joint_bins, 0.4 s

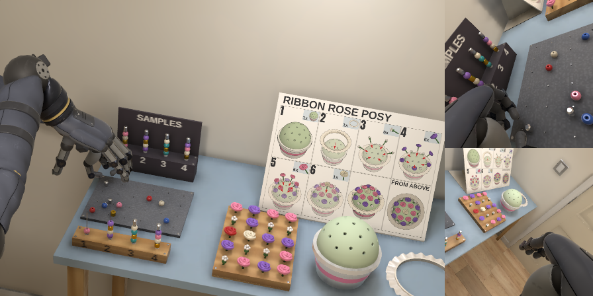R joints 93 42 -71 120 66 -98 72, 502 -127 362, 0 0 -100, 100 0 0, 96, tips 15 -12 123, 21 106 124, 4 106 125, -13 107 122, -28 104 102. L joints 27 46 -43 101 20 -69 58, 555 291 31, 1 0 -100, -96 -27 -1, 9, tips 18 -30 106, 18 -65 107, 6 -43 74, -10 -40 66, -21 -39 60. Torso joints 721. Camera 459 -1225 1162, 21 81 -56, 98 -17 11

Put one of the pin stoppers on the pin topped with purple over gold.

128 128 128 128 128 128 128 255 128 128 128 128 128 128 128 128 128 128 128 128 128 128 128 125 122 126 117 121 137 129 9 128 124 128 128 132 128 128 128 128 128 128 128 128 128 128 128
